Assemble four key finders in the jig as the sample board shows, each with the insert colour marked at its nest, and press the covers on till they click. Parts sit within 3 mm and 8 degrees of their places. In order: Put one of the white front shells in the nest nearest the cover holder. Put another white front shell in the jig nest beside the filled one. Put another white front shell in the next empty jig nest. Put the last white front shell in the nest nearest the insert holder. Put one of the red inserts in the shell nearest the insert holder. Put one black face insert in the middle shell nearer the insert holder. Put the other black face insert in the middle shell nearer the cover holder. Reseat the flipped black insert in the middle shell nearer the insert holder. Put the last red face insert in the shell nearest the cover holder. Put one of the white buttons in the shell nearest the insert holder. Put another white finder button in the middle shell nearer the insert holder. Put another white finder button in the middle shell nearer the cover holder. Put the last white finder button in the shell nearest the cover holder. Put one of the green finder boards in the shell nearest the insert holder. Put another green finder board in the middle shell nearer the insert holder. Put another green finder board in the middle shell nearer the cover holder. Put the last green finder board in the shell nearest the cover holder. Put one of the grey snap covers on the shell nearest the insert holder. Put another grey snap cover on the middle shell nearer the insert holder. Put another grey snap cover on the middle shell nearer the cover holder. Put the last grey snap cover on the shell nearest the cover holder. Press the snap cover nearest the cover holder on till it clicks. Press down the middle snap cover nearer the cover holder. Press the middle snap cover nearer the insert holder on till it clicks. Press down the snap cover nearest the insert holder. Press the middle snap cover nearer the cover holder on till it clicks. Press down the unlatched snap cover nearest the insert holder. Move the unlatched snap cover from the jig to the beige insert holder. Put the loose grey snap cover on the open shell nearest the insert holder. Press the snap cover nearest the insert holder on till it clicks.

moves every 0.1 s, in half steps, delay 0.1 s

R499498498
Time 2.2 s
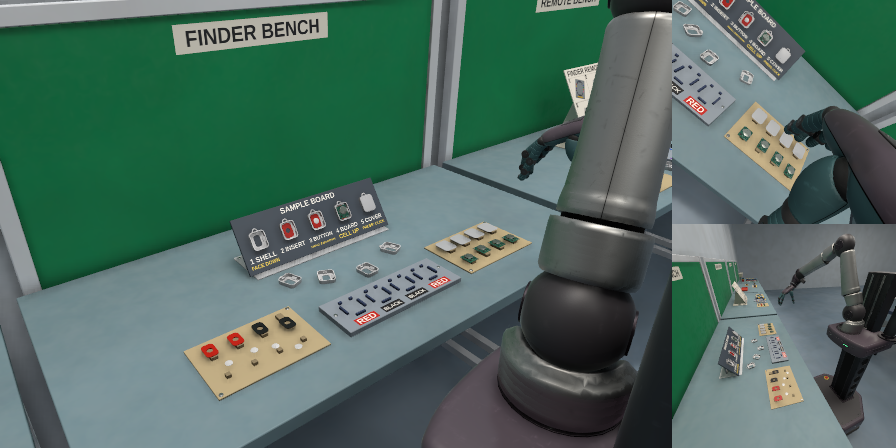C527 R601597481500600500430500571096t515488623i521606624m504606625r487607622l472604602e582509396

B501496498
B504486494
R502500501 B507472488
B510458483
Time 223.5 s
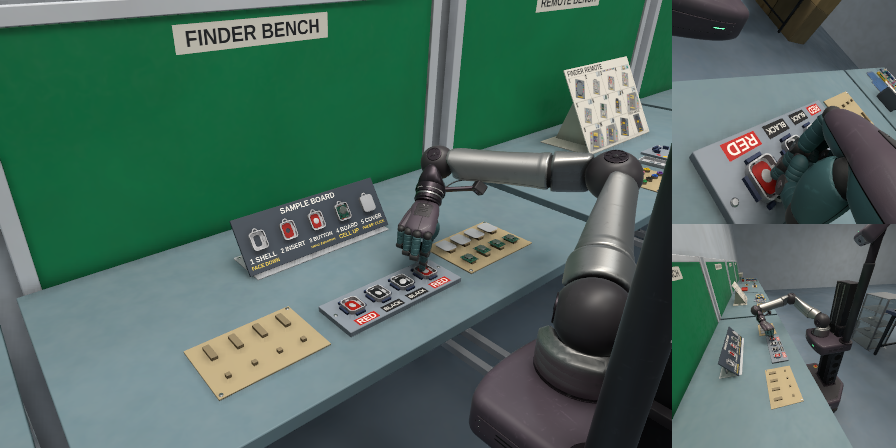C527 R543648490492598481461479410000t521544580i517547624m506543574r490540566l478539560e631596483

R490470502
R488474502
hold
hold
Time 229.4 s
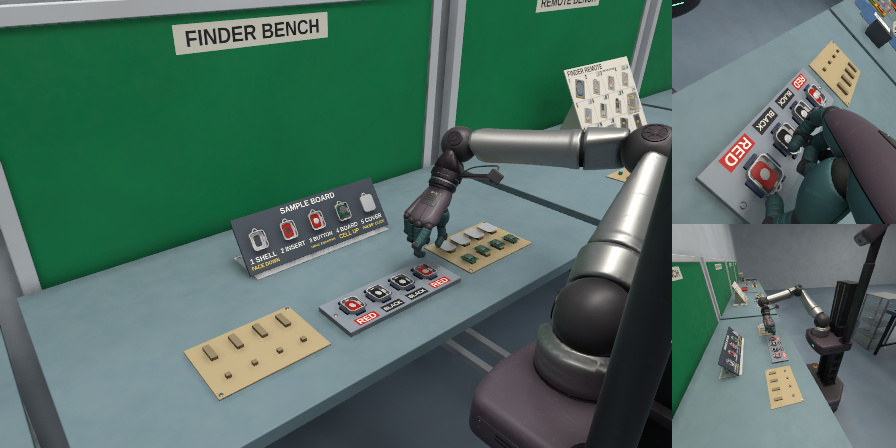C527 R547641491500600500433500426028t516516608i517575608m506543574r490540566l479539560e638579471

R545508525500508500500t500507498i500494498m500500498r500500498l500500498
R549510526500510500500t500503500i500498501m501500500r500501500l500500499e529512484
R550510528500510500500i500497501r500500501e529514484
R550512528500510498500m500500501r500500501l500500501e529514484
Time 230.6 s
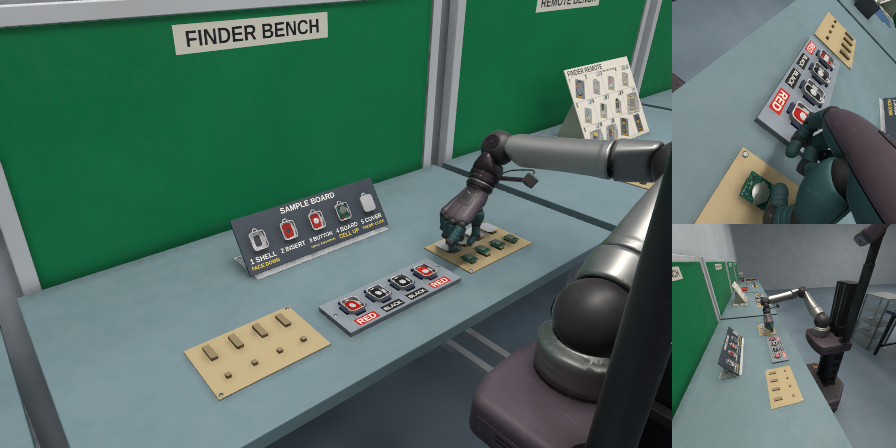C527 R568647504500600500423500437016t517525606i517569607m506543574r490540566l479539559e650584464

R519514509500508500500
R511512506500508500500
R508510503
R504506501502504500500
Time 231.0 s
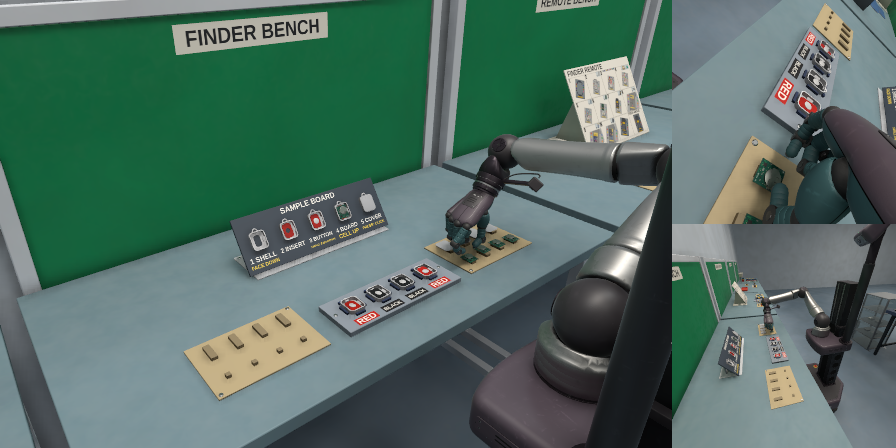C527 R571650506500600499420500440016t517525606i517569608m506543574r490540566l479539559e651585463

hold
hold
hold
R498508498500498498500t501502500i500499500
R499518496i500498499m500500499r500500499l500500499
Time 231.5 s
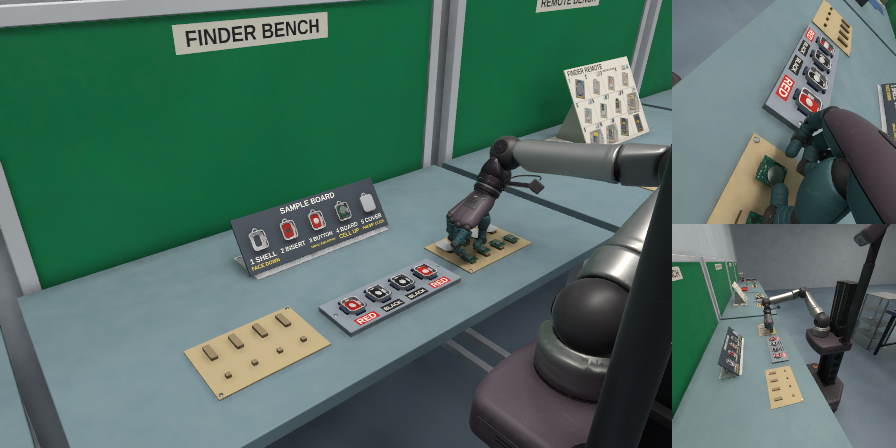C527 R572650506500600500419500441016t517525606i517569608m506543574r490540566l479539559e652585462

R499524496t500503500i500497500m500501500r500500499l500500501
R498520498500498500500t500502499m500500499l500500499
R500512498i500499500m500500497r500500498l500501498
Rt500499500i500499500m500500501r500500501l500501500
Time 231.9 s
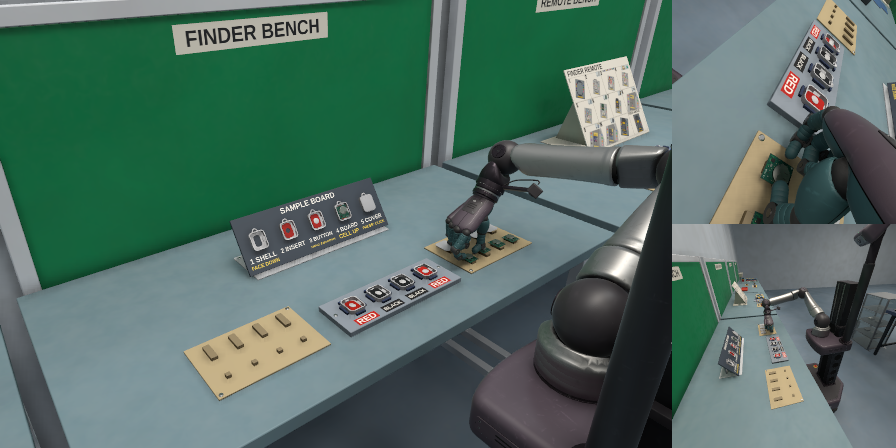C527 R572653506500600500420500440013t517528606i517567607m506544574r490540566l479539559e652586463

R500502498t500501500i500498499m500500499r500500499l500500499
Rt500500501i500499500m500500502r500500501l500499501
Rt500502500i500498500m500500499r500500498l500500499
Rt500504501i500496501m500500501r500500501l500500501
Rt500504500m500500501
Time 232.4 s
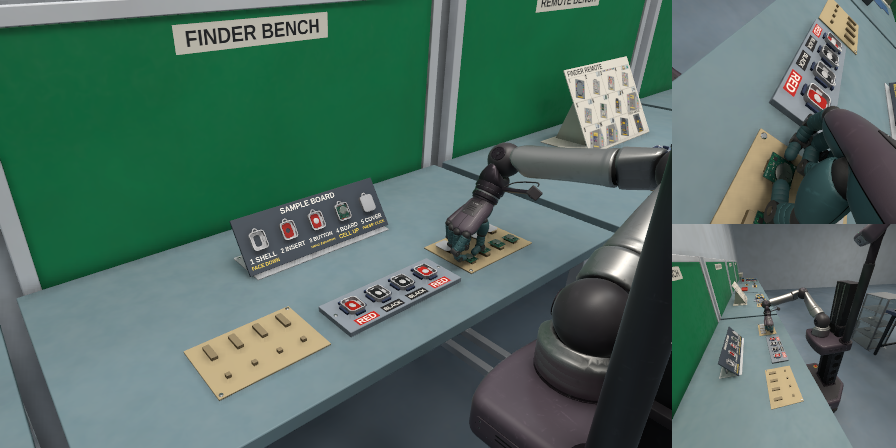C527 R572654506500600500420500440010t517529606i518565607m506543573r490540564l478539558e652587463

Rt500500499i500499500
Rt501502498i501498498m500500499r500500499l501500499
R500498498m500500497r500500497l501500498
R498486498i500498499l501500497
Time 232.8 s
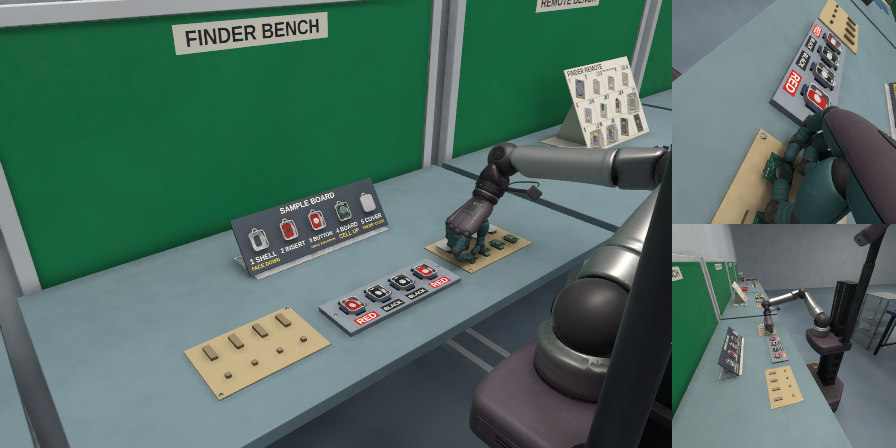C527 R572654506500600500420500440009t517530606i518563607m506543573r490540565l479539559e652587463

R493470493t500501500m500500497r500500497
R469456479t500503501i500497501m500500503r500500503l500500502
R456454469t499504501i500496501l500500503
R460468471t500504501
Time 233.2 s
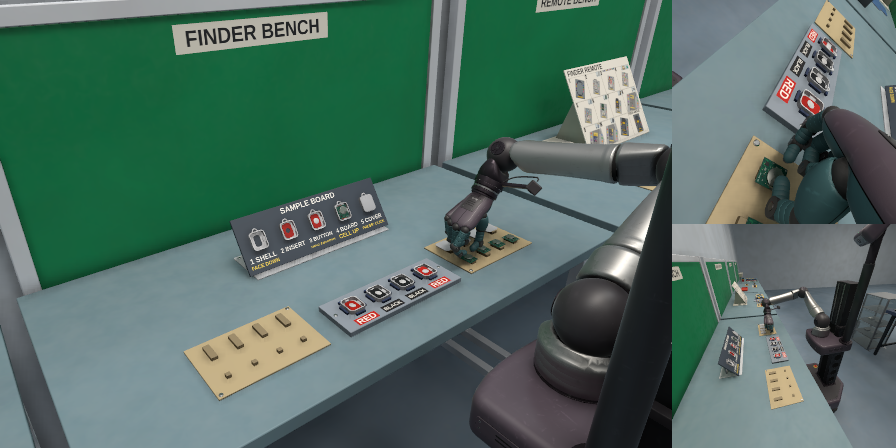C527 R570650504500600500420500440005t518532606i518561607m506543572r490540564l479539558e651585463

Rt500503500i501495500
Rt500502500i500495500
Rt500502500i501495500
Rt500497500i501495500
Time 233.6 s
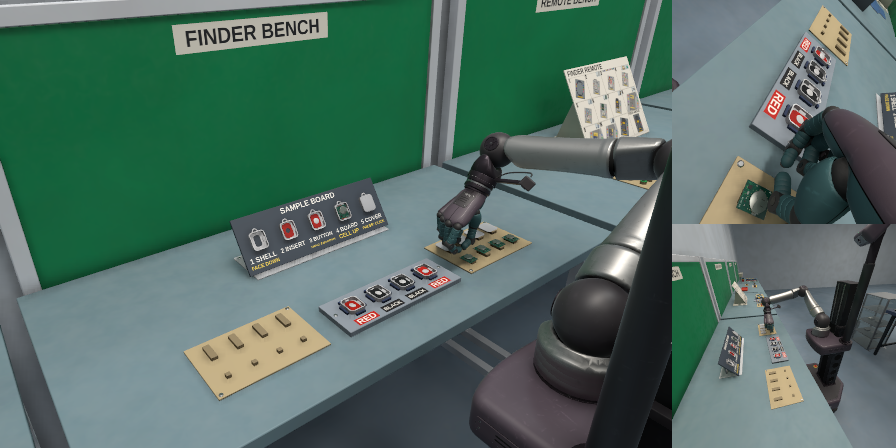C527 R566647502500600500420500440000t517536606i519556608m506543574r490540566l479539559e649582463

Rt500499499i500499499
R504500501t500500499i500500499m500500499r500500499
R515504508500498500500t500498500i499505500
R526508516500494500500t500492502i499512501m500501500
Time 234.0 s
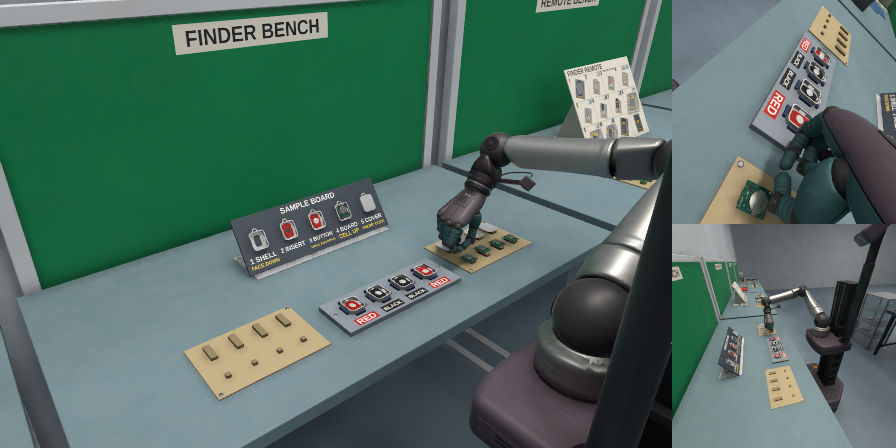C527 R566647502500600500420500440000t517535606i519553607m506543574r490540566l479539559e649582463

R531516519500492500500t500489502i498515501m500500501r500500501
R530518517500492502500r500500501
R520514511t500496499
R511508506
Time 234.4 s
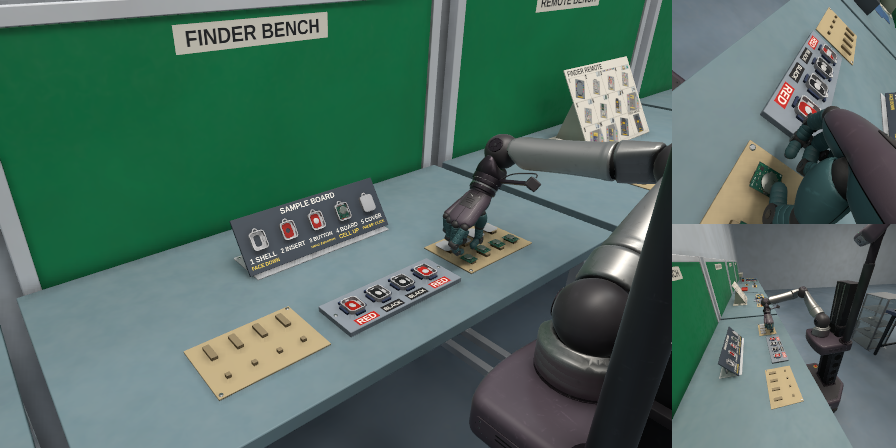C527 R570650505500600500422500437016t517525608i517568608m506543574r490540566l479539559e650584463

hold
hold
hold
R500510498t500502500i500497499
R501520496500498498500m500500499r500500499
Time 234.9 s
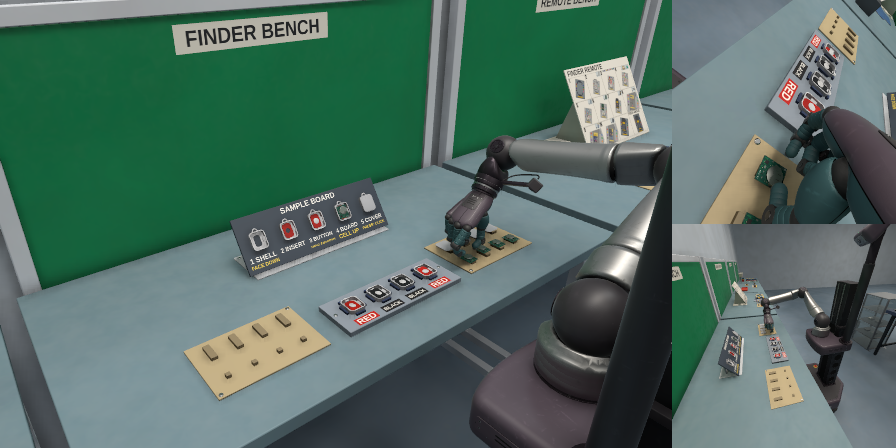C527 R571650506500600500423499436016t517525606i517569608m506543574r490540566l479539559e651585464

R501524496t500507498i501493497m500500497r500500498l500500498
R500520498t500502499i501497499m500500499r500500499l500499500
R500512498t500507498i501493498m500500498r500501498l500500499
Rt500499501i500500501m500500502r500500501l500500501
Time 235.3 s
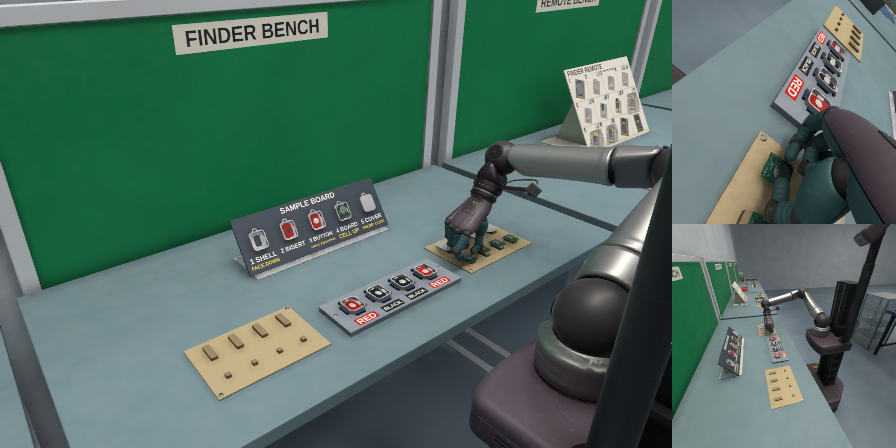C527 R571654505500600500423500436009t517529605i518564606m506543573r490540565l479539559e651586464

Rt500498501i499503502
Rt500495502i499505502
hold
Rt500496502
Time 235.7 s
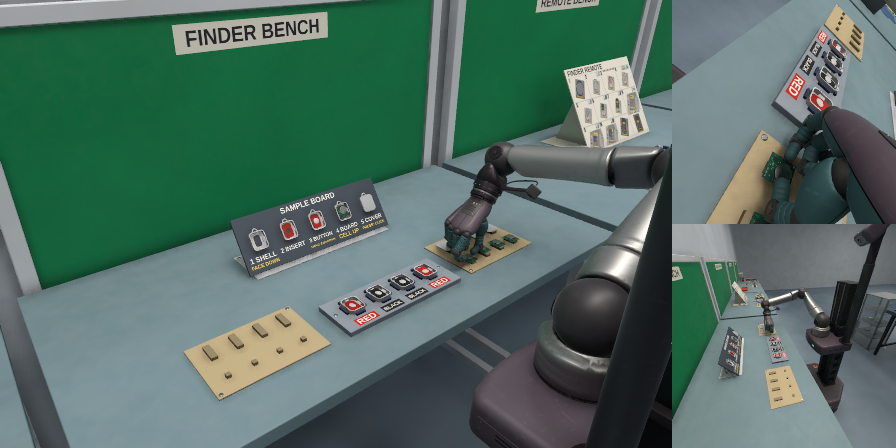C527 R571654505500600500423500436010t517529605i517566608m506543574r490540566l479539559e651587465

hold
Rt500500501
Rt500501500
hold
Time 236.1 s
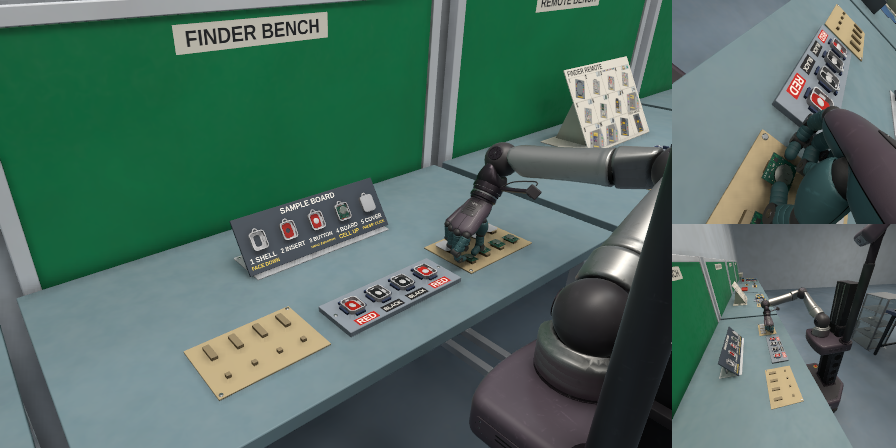C527 R571654505500600500423500436013t517526607i517566608m506543574r490540566l479539559e651587465

Rt500501499
hold
hold
hold
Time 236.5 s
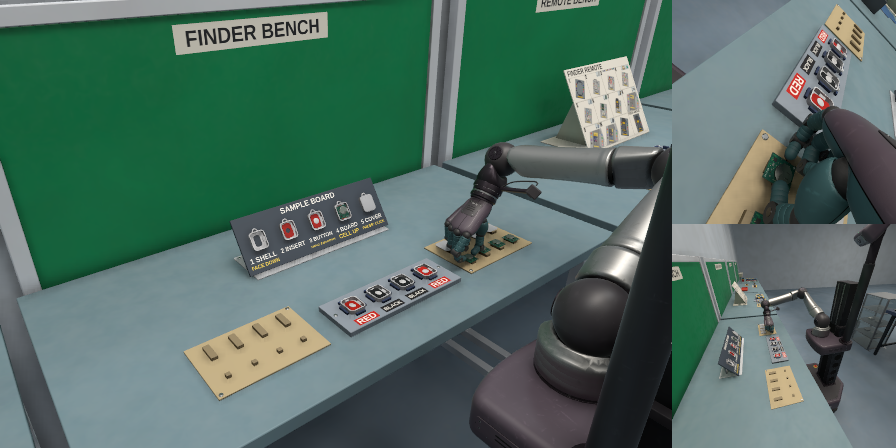C527 R571654505500600500423500436012t517527606i517566608m506543574r490540566l479539559e651587465

Rt500505500i501495500
hold
Ri500495500
Rt500501499i500498499m500500499
Rt500502498i500497498m500500497r500500497l500501498
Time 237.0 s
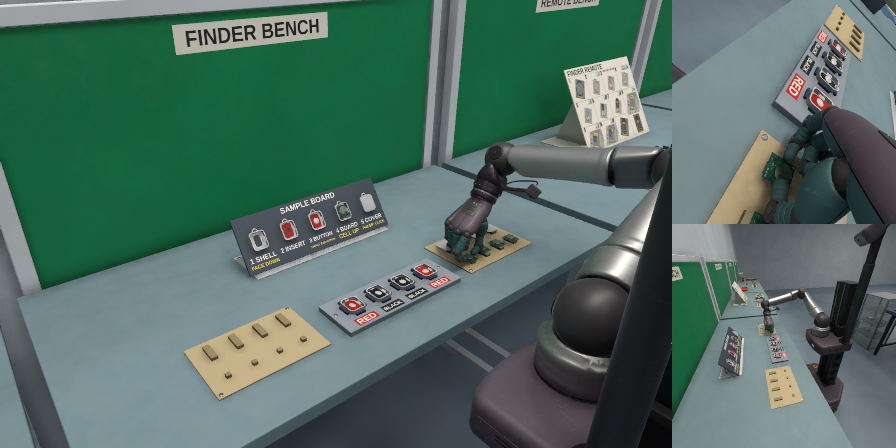C527 R571654505500600500423500436010t517529607i517564609m506543574r490540566l479539559e651587465

Rl501500497
Rt500503499i500497499m500500497l501500497
Rm500500497r500500497l501500498
Rm500500497l500500498
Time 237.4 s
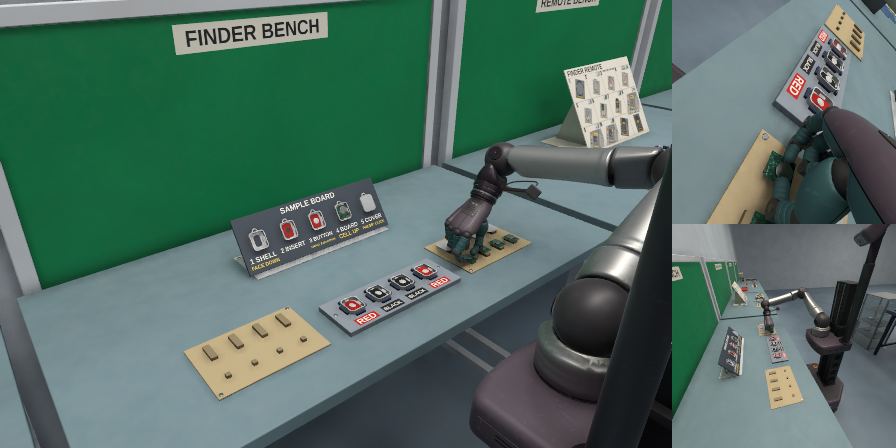C527 R571654505500600500423500436007t517531606i518562607m507543571r491540563l479539556e651587465

Rt501503499i501497499m500500497l500501498
Rr499501498
Rm500501498l500501499
hold
hold
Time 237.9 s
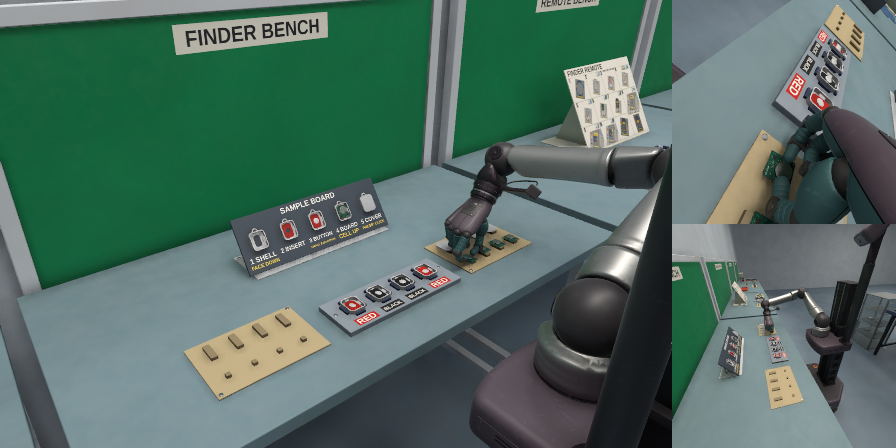C527 R571654505500600500423500436007t518531606i518562607m507544567r490541560l479541554e651587465

R500496498
R500494498
R500490498
R498488498
hold
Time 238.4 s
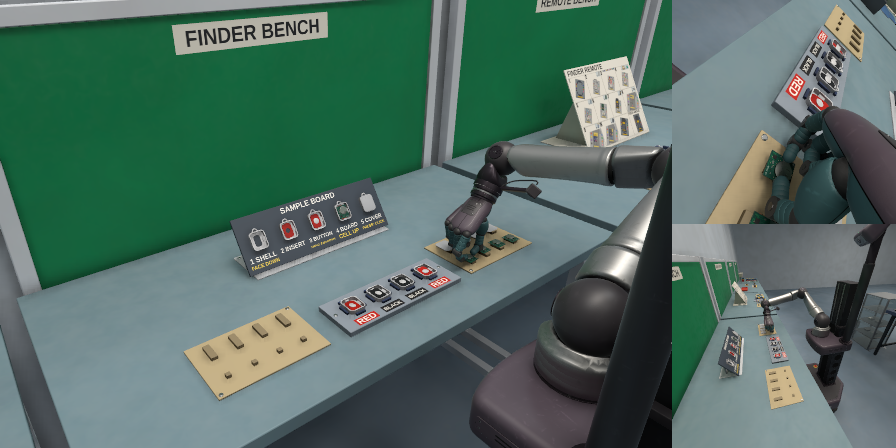C527 R572654505500600500423500436007t518531606i518562608m507544566r490541560l478541554e651586464

hold
hold
R500498498
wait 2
R497486495
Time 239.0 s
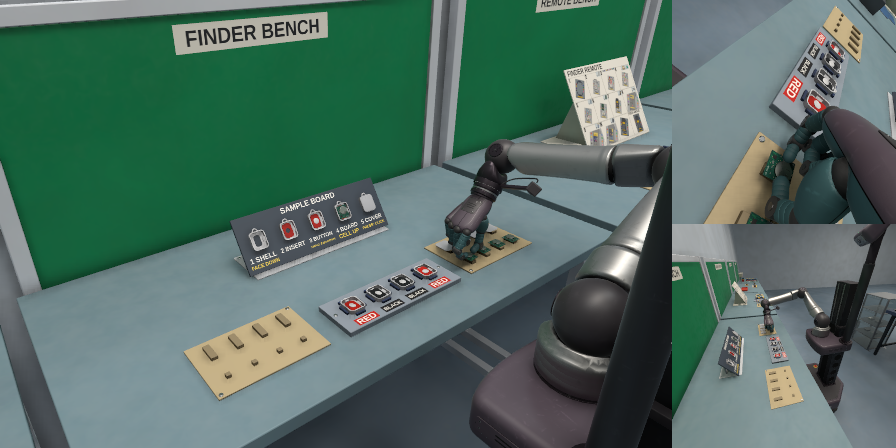C527 R571653505500600500423500436007t518531606i518562608m507544566r490541560l478541554e650586464

R487474490
R466460474502502500500
R438456456502504500500
R411460437500506500500e476466500
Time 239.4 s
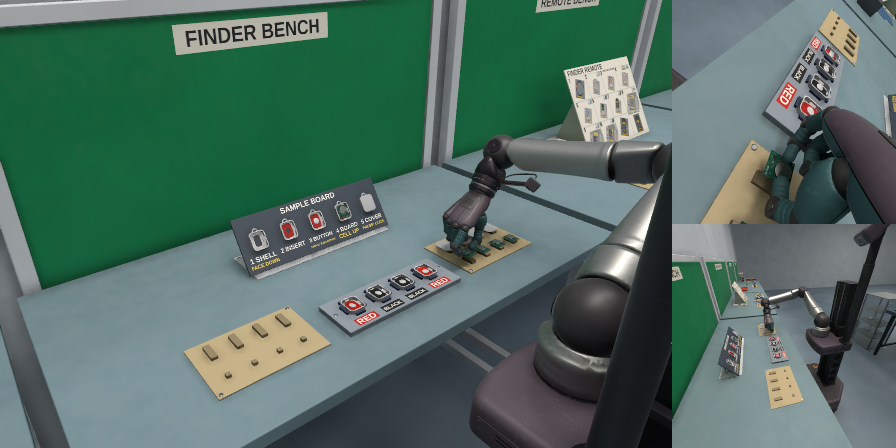C527 R569649504500600500423500436007t518531606i518562608m507544566r490541560l478541554e650584464

R392466424500506500500e467466507
R383476419500506500500
R380482416500506502500
R378486414500506502500
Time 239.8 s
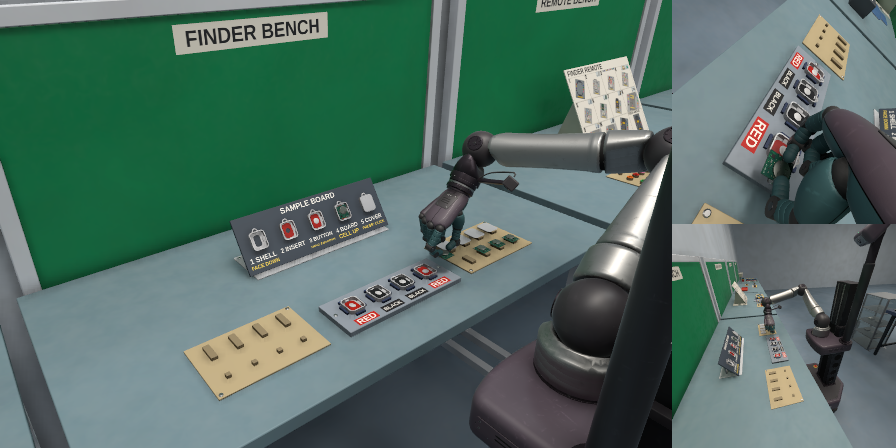C527 R552644493501600500421501439007t518531606i518562607m507544566r490541560l478541554e645578464

R378492414500506502500
R378494412500506502500
R378498412500506502500
R378502414500506502500
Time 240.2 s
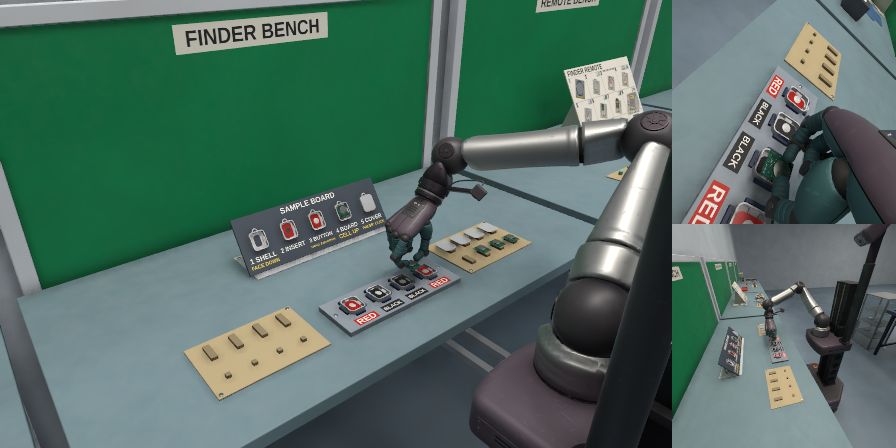C527 R533643480500600500419500441007t518531606i518562607m507544566r490541560l478541554e635573468

R380508414500508502500
R387514420
R396518427500506500500
R420522443502506500500
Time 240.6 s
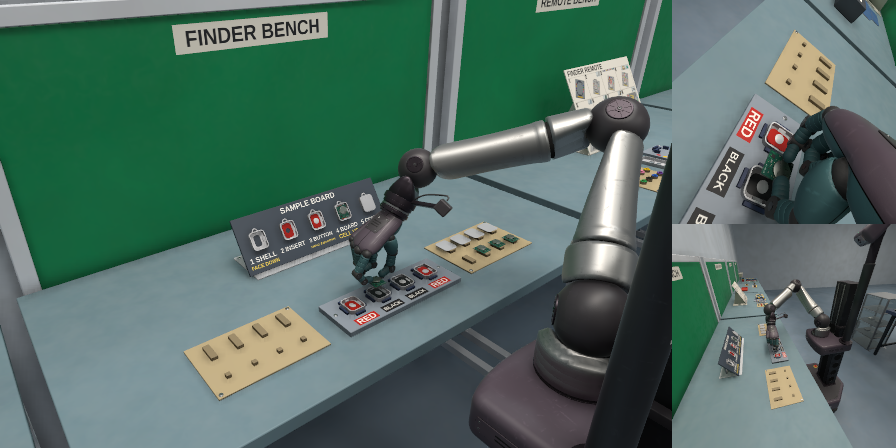C527 R514644467500600500417500444007t518531606i518562607m507544566r490541560l478541554e620567472

R445522461
R471516477502504502500
hold
hold
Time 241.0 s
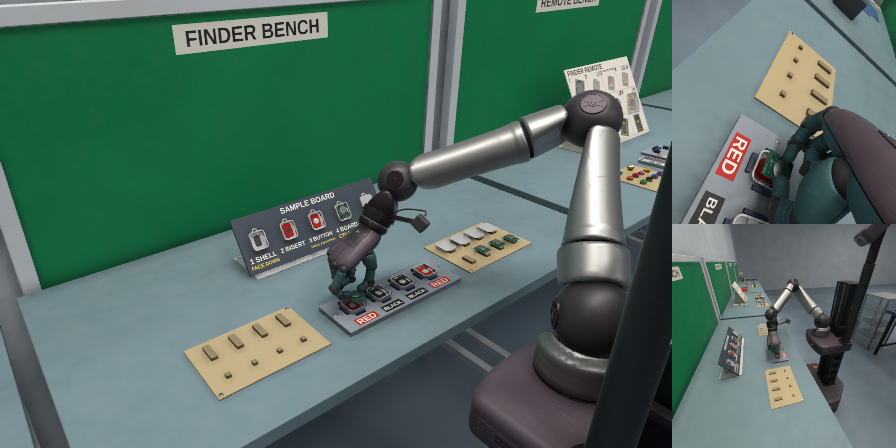C527 R505647461501600501416501446007t518531606i518562607m507544566r490541560l478541554e609565473

hold
hold
R500504500500498500500
R500510502500494500500
R500516502e497524520
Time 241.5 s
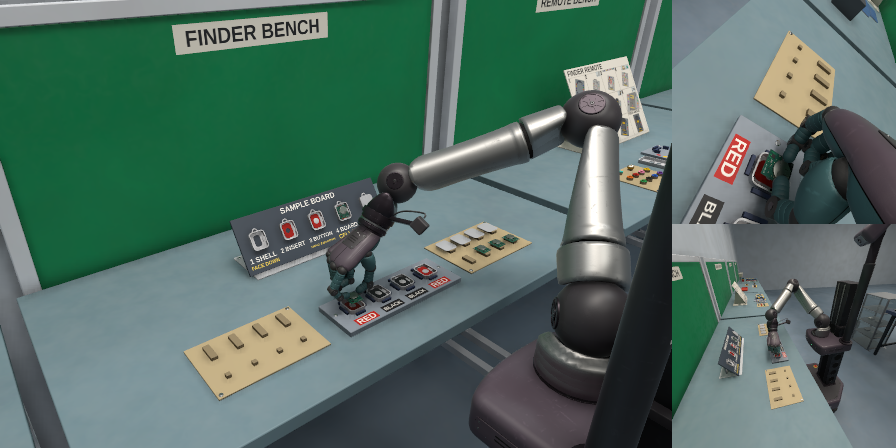C527 R505648461500600501416500446007t518531606i518562607m507544566r490541560l478541554e609565473

R500520502500494500500e497524520
R500518500e498518516
R500514500i500497499r500501499e496510510
Rt500501500i500499500r500501500e497504506
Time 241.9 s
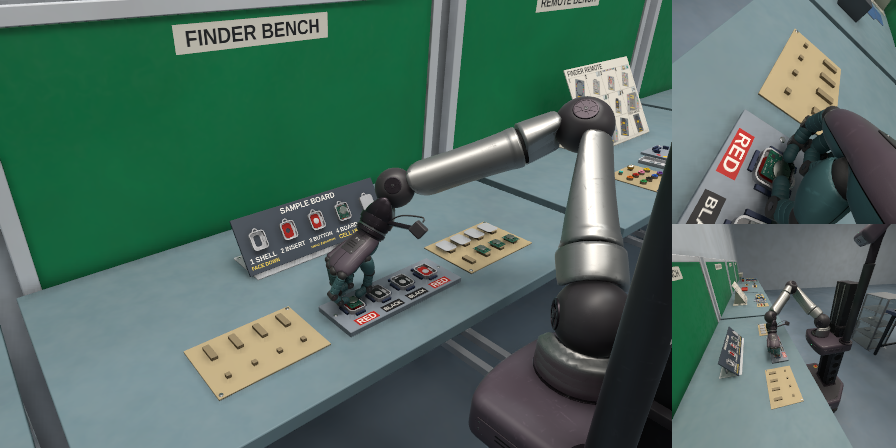C527 R504651461500600500417500444007t518531606i518562608m507544566r490541560l478541554e608568476

Rt500499500i500501500r500499500
Rt500496501i500503500r500499500
R502500498t500496500i500504500
Rm500499503r500500502l500500502
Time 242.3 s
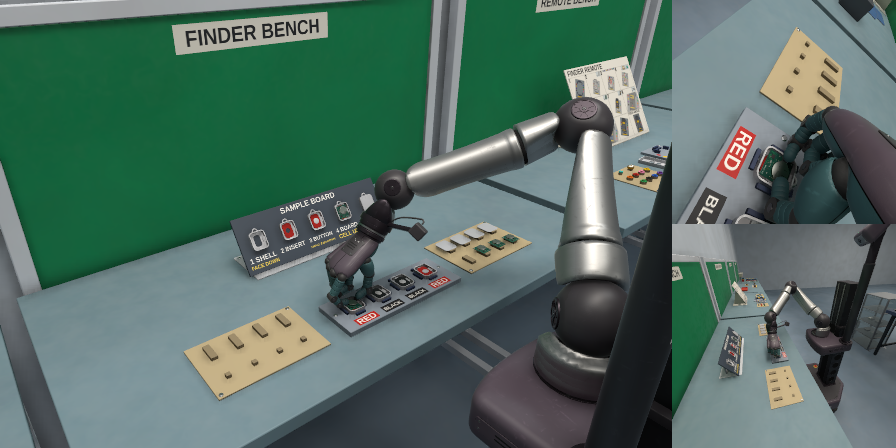C527 R504652461500600500418500443010t518529607i518564608m507544566r490540559l478541554e608569477

Ri499502500m500499505r500499503l500500503
Rt499500500m500500506r500500502
Rr500500502
Rr500500502l500500501
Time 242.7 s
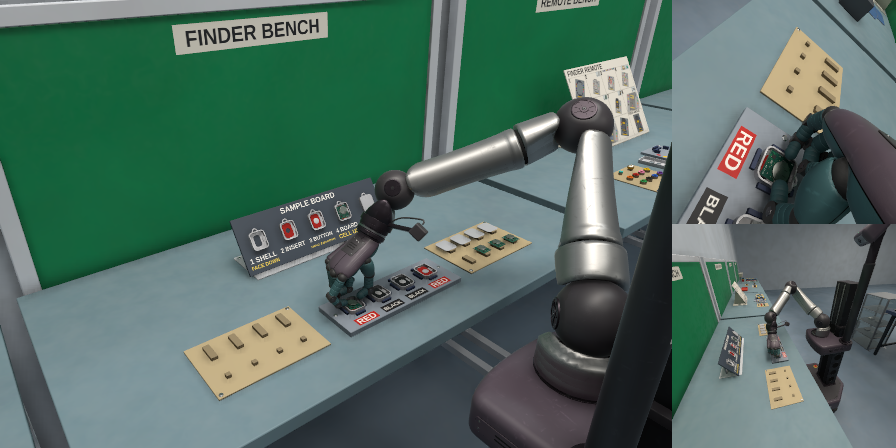C527 R505652461500600500417500443012t518527606i517566608m507544572r490540562l478541557e608569477

Rr500500502
Rr500500502
Rl500499501
hold
Rl501499501
R502496500
R504486501
